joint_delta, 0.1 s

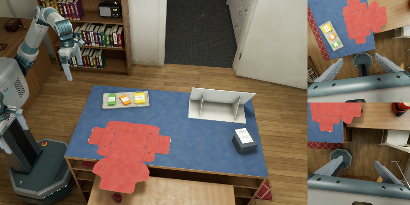R joints -7 135 24 105 136 -90 27, 449 -404 447, 0 0 -100, 0 -100 0, 128. L joints 146 5 -124 63 -31 99 -135, 574 24 544, 0 0 -100, 0 -100 0, 128. Torso joints 726. Base. Camera 1219 -972 1429, -14 68 -72, 98 20 1

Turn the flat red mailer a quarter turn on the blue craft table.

R504498499502500499501500 L502501501503501499502500 B507451520
